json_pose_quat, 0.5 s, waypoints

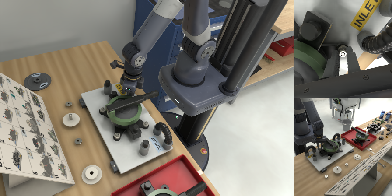R 371 6 34, -1 0 -100, -67 -74 0, 17. Base. Camera 709 546 740, -42 -53 -74, -86 50 13
{"arm": {"position": [0.371, 0.006, 0.034], "rotation": [0.001, -0.934, 0.358, 0.004], "gripper": 0.017}, "base": [0.000, 0.000, 0.000]}

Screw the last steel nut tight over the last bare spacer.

{"arm": {"position": [0.370, 0.006, 0.034], "rotation": [0.003, -0.985, 0.174, 0.001], "gripper": 0.008}}
